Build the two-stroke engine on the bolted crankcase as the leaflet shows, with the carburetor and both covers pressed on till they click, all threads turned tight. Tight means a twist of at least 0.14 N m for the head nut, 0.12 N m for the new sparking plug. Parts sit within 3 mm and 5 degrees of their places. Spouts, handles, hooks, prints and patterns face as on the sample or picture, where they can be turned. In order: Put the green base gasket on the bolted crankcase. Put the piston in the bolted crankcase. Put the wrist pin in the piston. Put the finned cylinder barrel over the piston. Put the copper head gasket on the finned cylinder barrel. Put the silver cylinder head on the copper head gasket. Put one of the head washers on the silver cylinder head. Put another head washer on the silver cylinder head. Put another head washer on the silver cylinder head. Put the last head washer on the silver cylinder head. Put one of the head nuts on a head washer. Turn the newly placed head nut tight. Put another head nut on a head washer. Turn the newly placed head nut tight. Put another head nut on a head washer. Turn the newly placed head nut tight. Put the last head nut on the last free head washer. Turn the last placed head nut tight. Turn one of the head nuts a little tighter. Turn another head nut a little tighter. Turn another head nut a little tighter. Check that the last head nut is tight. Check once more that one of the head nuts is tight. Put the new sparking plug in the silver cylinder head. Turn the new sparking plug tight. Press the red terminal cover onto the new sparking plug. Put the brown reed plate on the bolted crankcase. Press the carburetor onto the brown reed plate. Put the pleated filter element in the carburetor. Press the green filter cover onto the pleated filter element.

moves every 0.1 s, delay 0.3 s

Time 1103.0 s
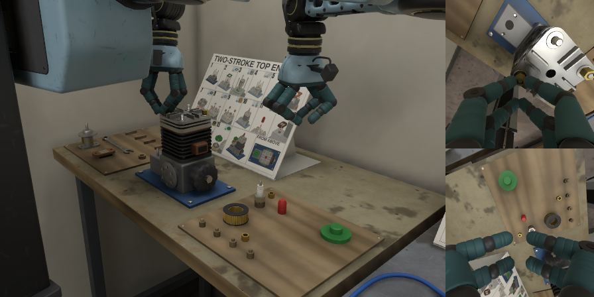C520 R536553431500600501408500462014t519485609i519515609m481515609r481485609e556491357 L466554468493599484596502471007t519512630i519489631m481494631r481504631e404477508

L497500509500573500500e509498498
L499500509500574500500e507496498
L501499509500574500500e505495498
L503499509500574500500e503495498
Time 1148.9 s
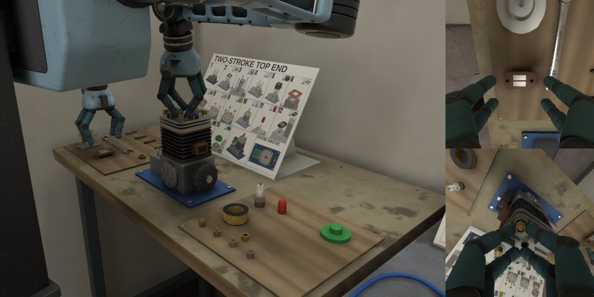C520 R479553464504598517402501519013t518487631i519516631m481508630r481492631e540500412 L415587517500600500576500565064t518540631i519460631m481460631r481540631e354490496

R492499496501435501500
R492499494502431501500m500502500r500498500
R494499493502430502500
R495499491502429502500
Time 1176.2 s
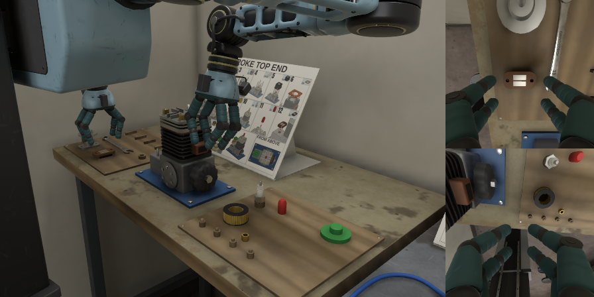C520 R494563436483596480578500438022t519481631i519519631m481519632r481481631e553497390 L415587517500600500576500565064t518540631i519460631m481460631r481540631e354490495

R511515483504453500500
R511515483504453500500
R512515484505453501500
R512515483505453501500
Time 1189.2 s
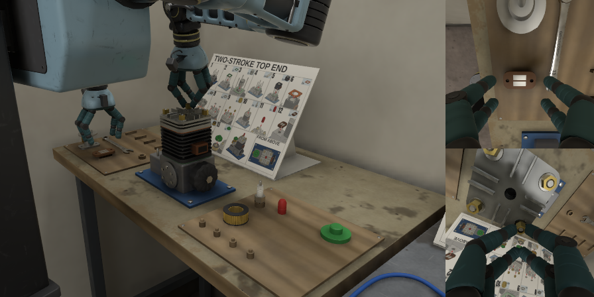C520 R482554486506598517408499540007t519490630i519513631m481504630r481494630e531503421 L415586517500600500576500565064t518540631i519460631m481460631r481540631e354490496

Rt500505499i500489496m500493497r500507497
Rt500506498i500488495m500492496r500508496
R501499498t500504499i500494498m500496498r500504498
Rt500501500i500501500m500499500r500501500
R500498499500495500500t500498500i500502500m500502500r500498500
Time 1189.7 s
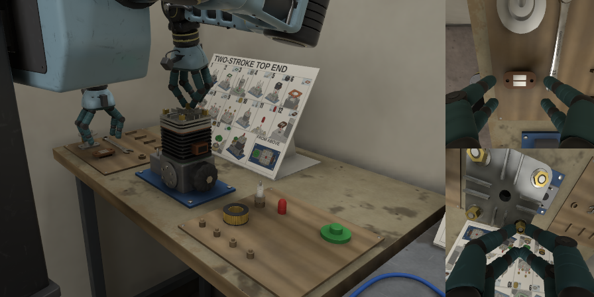C520 R482554486507598516413499549008t519489631i519513631m481505630r481493630e530504421 L415586517500600500576500565064t518540631i519460631m481460631r481540631e354490496

R499498500500486500500t500496500i500504500m500504500r500496500
R497497500500473500500t500493500i500505500m500510500r500492500
R495497500501459500500t500495500i500504499r500492500
R493498500501447500500t500498500i500500499m500507500
R492499499502438500500m500504500r500496500
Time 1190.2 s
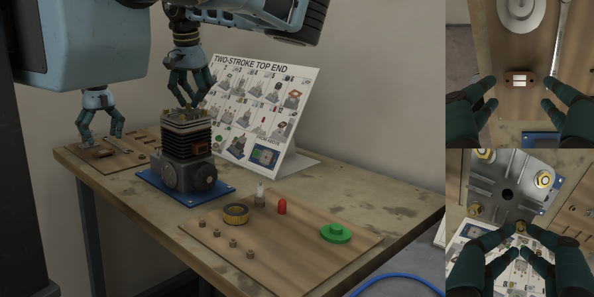C520 R482553486506599516409499541015t519486631i519517632m481508631r481490631e530503421 L415586517500600500576500565064t518540631i519460631m481460631r481540631e354490496

R492499498502433500500
R492499496502430500500i500499500
R493499494502429501500
R493499492502429502500
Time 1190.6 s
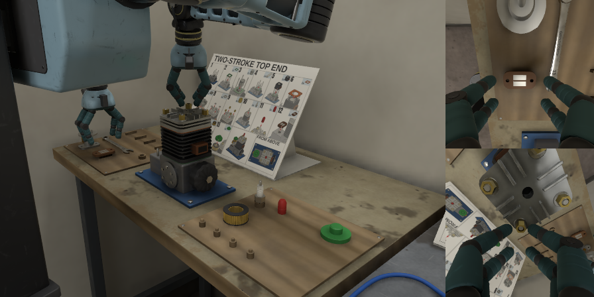C520 R479553487495598517402499479020t519483631i519518631m481517631r481483631e532502420 L415586517500600500576500565064t518540631i519460631m481460631r481540631e354490496

R495499491502429502500
R497499490502429503500
R499499490501429503500
R500499490500428503500
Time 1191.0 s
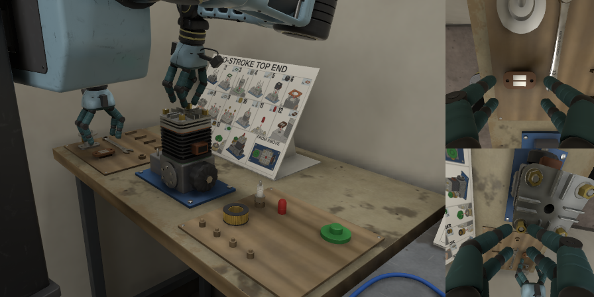C520 R476553485482598509450499413019t519483631i519518631m481517631r481482631e533501419 L415586517500600500576500565064t518540631i519460631m481460631r481540631e354490495

R502500490500428503500
R504500490499428503500
R505500491499429503500
R507499493498429502500
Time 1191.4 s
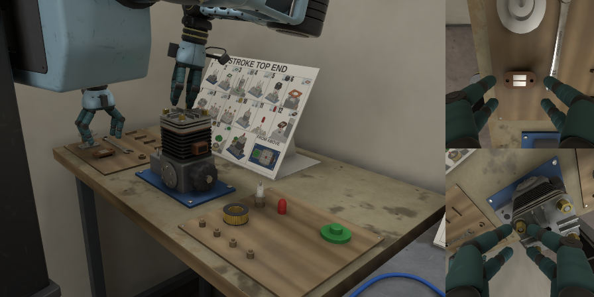C520 R476553482478597491532499405019t519483631i519518631m481517631r481482631e531500421 L415586517500600500576500565064t518540631i519460631m481460631r481540631e354490495

R508499495498429501500
R508499497498429501500
R508499498498429500500
R508499500498429500500
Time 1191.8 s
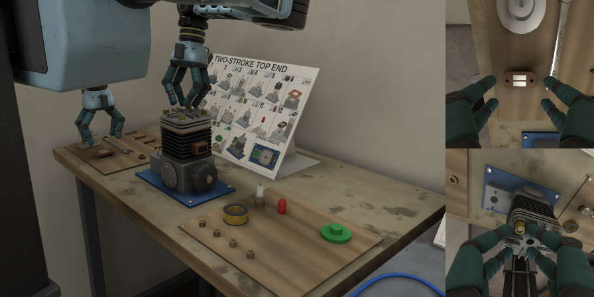C520 R478553479490596475592499461019t519483631i519518631m481517631r481482631e525498426 L415586517500600500576500565064t518540631i519460631m481460631r481540631e354490495

R508499501498429499500
R507499503499429499500
R506500504499431499500
R504501504499436499500
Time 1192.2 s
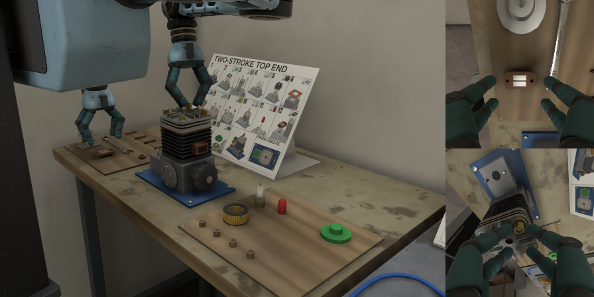C520 R481553479513596474591500543019t519483631i519518631m481517631r481482631e519494430 L415587517500600500576500565064t518540631i519460631m481460631r481540631e354490496

R503502504499445499500
R501502503500456500500
R500501502500470500500
R500500500500484500500
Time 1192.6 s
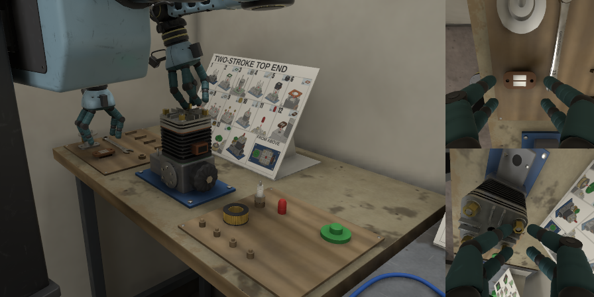C520 R484553481529595490533500594019t519483631i519518631m481517631r481482631e519490431 L415586517500600500576500565064t518540631i519460631m481460631r481540631e354490496

hold
hold
hold
hold
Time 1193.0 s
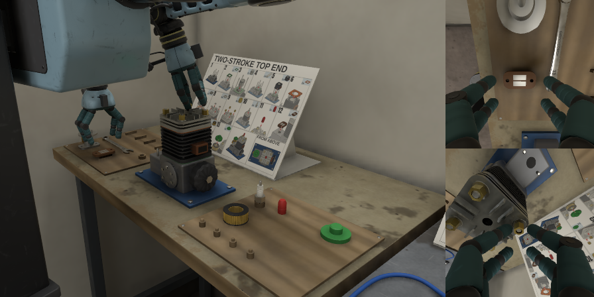C520 R484553483532595500499500600019t519483631i519518631m481517631r481482631e521488430 L415586517500600500576500565064t518540631i519460631m481460631r481540631e354490496

hold
R501500498
hold
hold
R500499498
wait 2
Rt500505500i500496500m500495500r500504500
hold
Rt500505500i500496500r500504500
Rt499500500i500496500m500495500r500504500
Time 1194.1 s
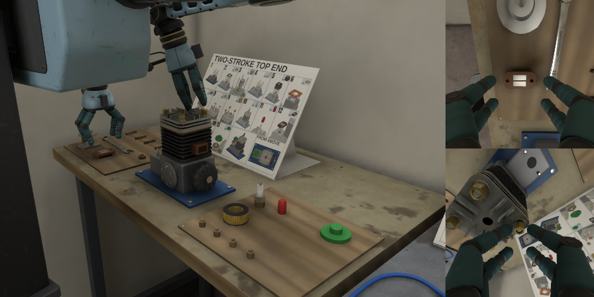C520 R484553482531595500499500600019t519483631i519518631m481517631r481482631e521488430 L415586517500600500576500565064t518540631i519460631m481460631r481540631e354490496

Ri500496500m500495500r500504500
Ri500501500m500495500r500504500
Ri500501500m500495500r500504500
Rm500495500r500504500
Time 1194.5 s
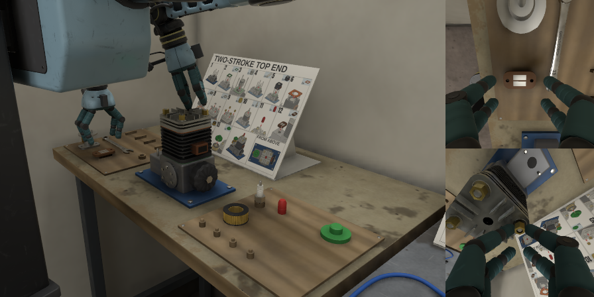C520 R484553482531595500499500600011t519487631i519514631m481512631r481487631e521488430 L415586517500600500576500565064t518540631i519460631m481460631r481540631e354490496

Rr500504500
Rr500504500
Rt500503499i500495498m500496498r500504498
Rt500509497i500487495m500488494r500511495
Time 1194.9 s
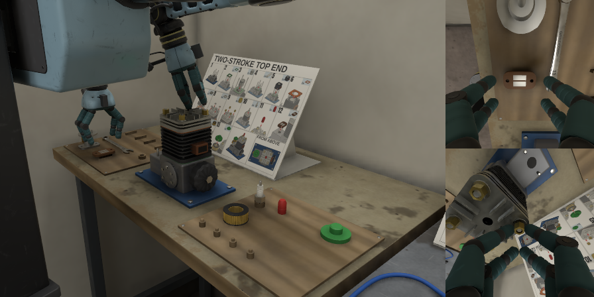C520 R484553482531595500499500600013t518486631i519514631m481506631r481491631e521488430 L415587517500600500576500565064t518540631i519460631m481460631r481540631e354490496

Rt500514494i500480491m500480489r500518490
Rt500514494i500480490m500479488r500519489
R500499498500505500500r500519489
R500499497500514500500
R500499495500526500500e493510503
R499499494500540501500e492512503
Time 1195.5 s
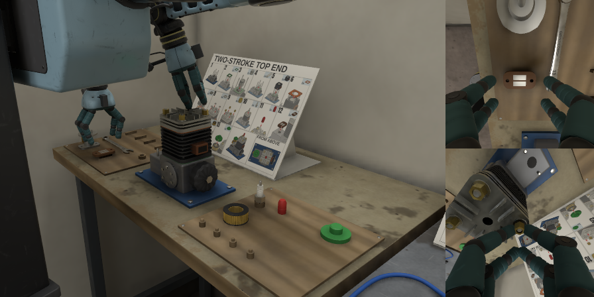C520 R484554482532595500499500600008t518488630i519512630m481504631r481494630e521488430 L415586517500600500576500565064t518540631i519460631m481460631r481540631e354490496

R498499493500552500500
R497499492500561500500
R495499493500566500500e493505503
R494499494500568500500e498501501
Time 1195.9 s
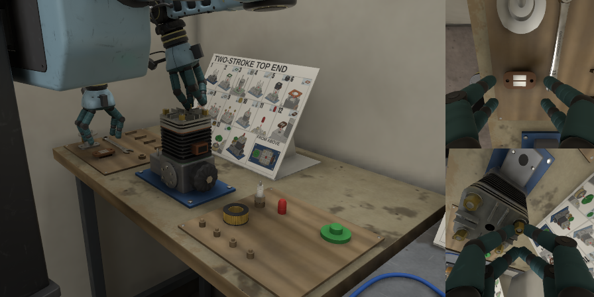C520 R484554481529595490533500594007t518488630i519511630m481504631r481494630e519490430 L415586517500600500576500565064t518540631i519460631m481460631r481540631e354489496

R493499495500569499500
R493499497500570499500
R493499499500570500500
R493499500500570500500
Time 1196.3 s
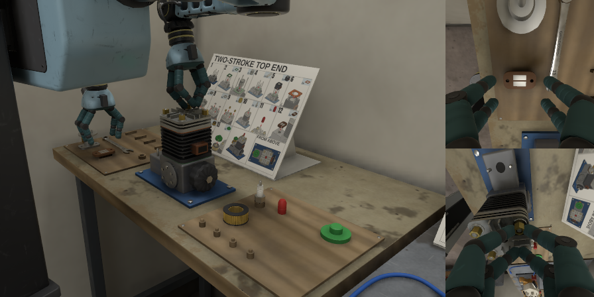C520 R482554479514595472589500545007t518488631i519511630m481504631r481494630e517493431 L415587517500600500576500565064t518540631i519460631m481460631r481540631e354490496

R494499502500570500500
R494499503500570500500
R496499505500570500500e526512479
R497498506500570500500
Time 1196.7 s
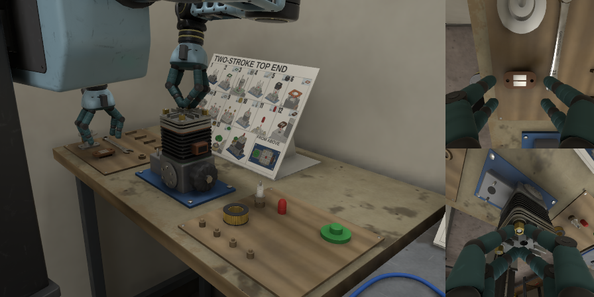C520 R478554479489595471593500464007t518488630i519511630m481504631r481494630e521495429 L415586517500600500576500565064t518540631i519460631m481460631r481540631e354490496

R499499506500570500500
R500498507501570500500
R502498507501571500500
R504498506501570500500
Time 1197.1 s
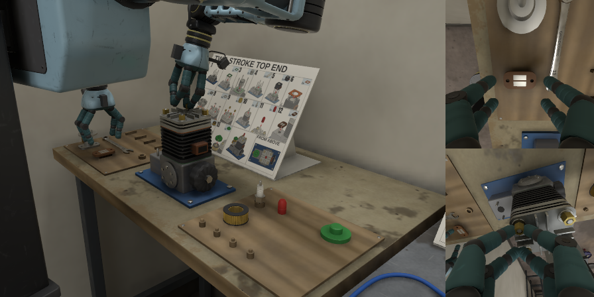C520 R476554481472595488537499407007t518488630i519511630m481504631r481494630e530499422 L415586517500600500576500565064t518540631i519460631m481460631r481540631e354490496

R505498505500570500500
R506498505500570500500
R507498503501570500500
R508498502501570500500
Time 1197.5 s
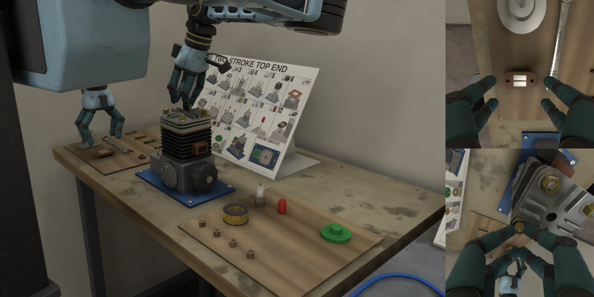C520 R476554484473595513456500410007t518488630i519512630m481504631r481494630e537499416 L415587517500600500576500565064t518540631i519460631m481460631r481540631e354490496

R508498500501567500500
R508498499501563500500
R507498498501554500500
R505498497500543500500
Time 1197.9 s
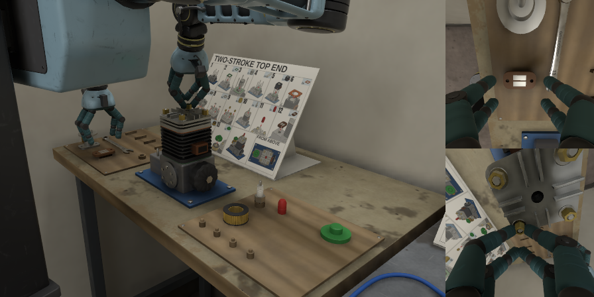C520 R479554486491595529404499472007t518489630i519512630m481504631r481494630e538498415 L415587517500600500576500565064t518540631i519460631m481460631r481540631e354490496

R504498497500530500500
hold
hold
hold
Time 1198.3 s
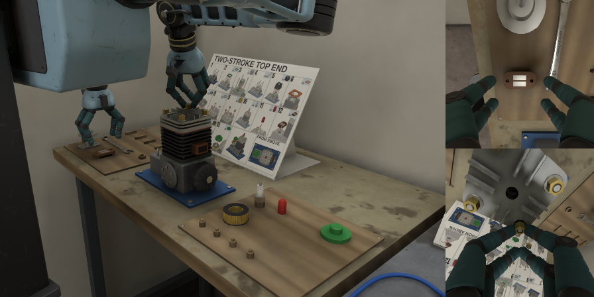C520 R481554486509595529405499532008t518489630i519512630m481504631r481494630e534500419 L415587517500600500576500565064t518540631i519460631m481460631r481540631e354490496

hold
Rt501509496i499484493m500485492r500514493
R500497498500499500500t500503499i500495498m500495498r500505498
R499496498500491500500t500499500i500501500m500501500r500499500
R498496499500480500500t500497500i500503500m500503500r500497500
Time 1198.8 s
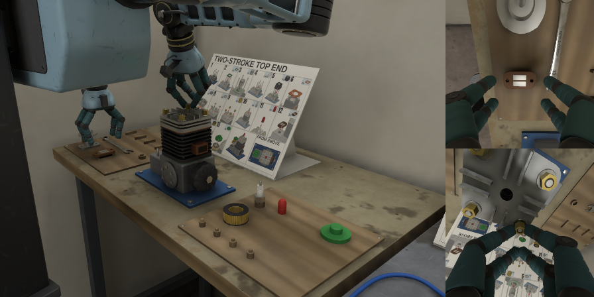C520 R482554486512595528409500541008t518489630i519512630m481504631r481494630e533500420 L415587517500600500576500565064t518540631i519460631m481460631r481540631e354490496

R496497499500466500500t500495500i500505500m500505500r500495500
R495498499500453500500t500494500i500506500m500511500r500492500
R494498498500442500500t500497500i500503500
R494499497500435500500i500499500r500495500
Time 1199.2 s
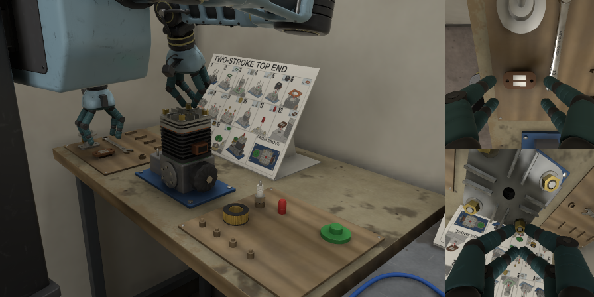C520 R481553486510595529405500532012t518487631i519515631m481506631r481491631e533499419 L415586517500600500576500565064t518540631i519460631m481460631r481540631e354490496

R493499496501431500500i500499500r500497500
R493499494501429501500i500499500
R495499493501429501500m500501500
R496499492501429501500
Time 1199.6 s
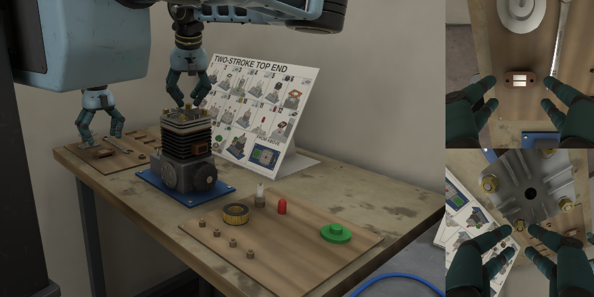C520 R479553486491595529404500471021t518482631i519519631m481516631r481484631e538498416 L415586517500600500576500565064t518540631i519460631m481460631r481540631e354490495

R497499491501429500500
R498499491501428500500
R500499491501428500500
R502499491500428500500
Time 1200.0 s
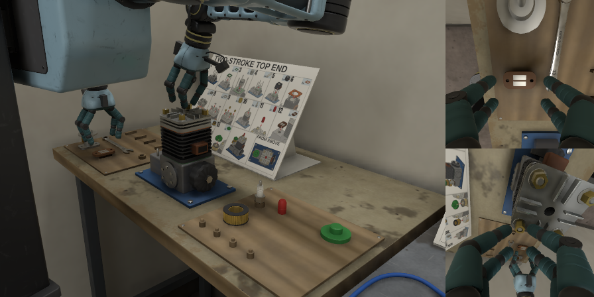C520 R476553484472595512457499410020t518482631i519518631m481517631r481483631e538499416 L415586517500600500576500565064t518540631i519460631m481460631r481540631e354490495

R504499491500429500500
R505499492500429500500
R506499493500429501500
R507499494501429500500
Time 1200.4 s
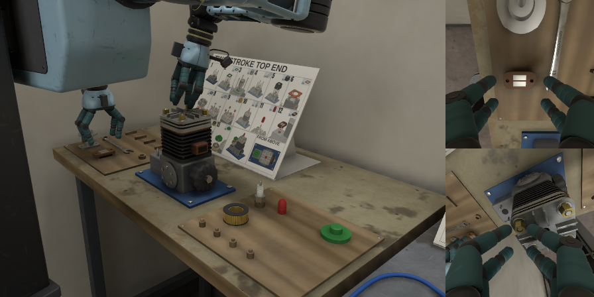C520 R476552481472595487540500408020t518482631i519518631m481518631r481483631e531498422 L415587517500600500576500565064t518540631i519460631m481460631r481540631e354490495

R508499496501429500500
R508499498501428500500
R508499500500428500500
R508500501500429500500
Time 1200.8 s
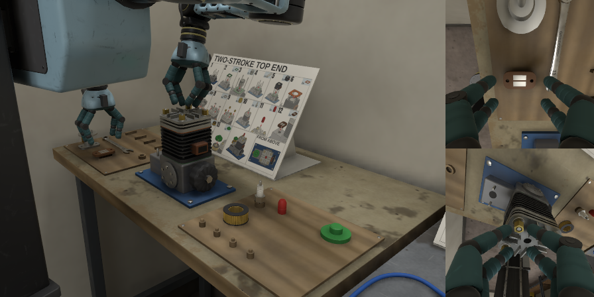C520 R479552479490595470595500468020t518482631i519518631m481518631r481483631e522495428 L415587517500600500576500565064t518540631i519460631m481460631r481540631e354490495

R506499503500429500500
R506500504500430500500
R504500504500434499500
R503502504500440500500
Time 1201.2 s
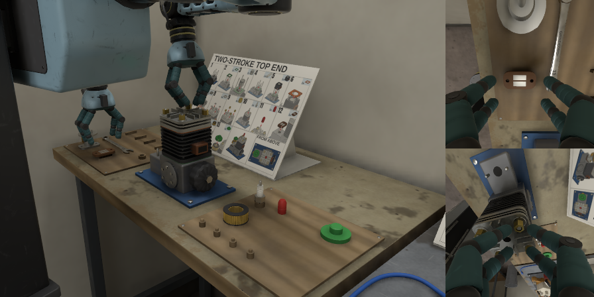C520 R482552479515595474586500550020t518482631i519518631m481518631r481483631e518492431 L415587517500600500576500565064t518540631i519460631m481460631r481540631e354490495

R502502504500451500500
R501502503500462500500
R500500501500477500500
hold
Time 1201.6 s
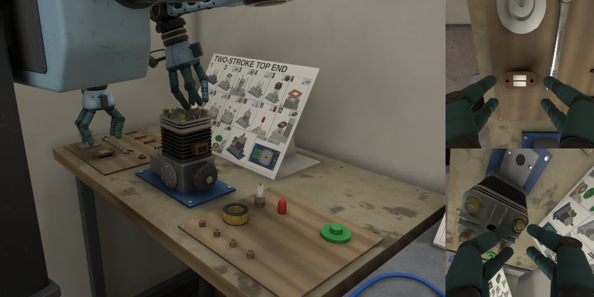C520 R484553481530595493525500597020t518482631i519518631m481518631r481483631e520488430 L415586517500600500576500565064t518540631i519460631m481460631r481540631e354490496

hold
R500500498
hold
hold
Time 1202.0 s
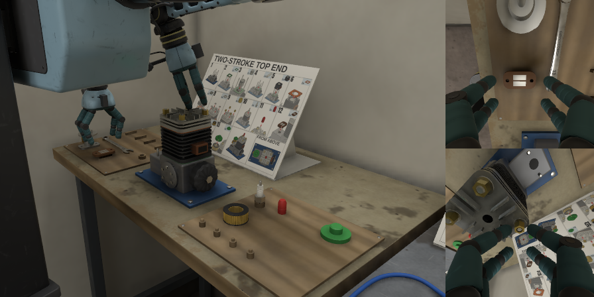C520 R484553483531595503490500600020t518482631i519518631m481518631r481483631e522486429 L415586517500600500576500565064t518540631i519460631m481460631r481540631e354490496

Rt500504500i500496500m500495500r500504500
hold
Rt500504500i500496500m500495500r500504500
Rt500504500i500495500m500495500r500504500
Rt500504500m500495500r500504500
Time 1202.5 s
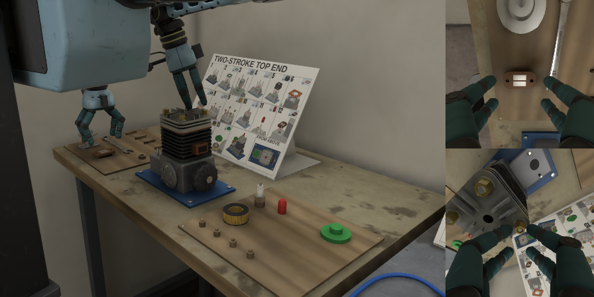C520 R484553483531595503490500600016t518484631i519516631m481516631r481484631e522486429 L415586517500600500576500565064t518540631i519460631m481460631r481540631e354490496

Rt500499500i500501500m500495500r500504500
Ri500501500m500495500r500505500
Rm500495500
Rr500505500
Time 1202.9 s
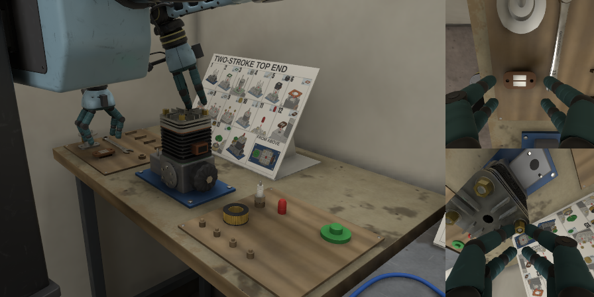C520 R484553483531595503490500600010t518487631i519514632m481510631r481489631e522486429 L415586517500600500576500565064t518540631i519460631m481460631r481540631e354490496

Rt500502500i500496499m500496499r500503499
Rt500507497i500487495m500489494r500510495
Rt500512495i500480491m500481489r500518490
R500499498500505500500t500513495i500479490m500479488r500520489
R500499497500514500500t500512495
R500499495500526500500m500481489
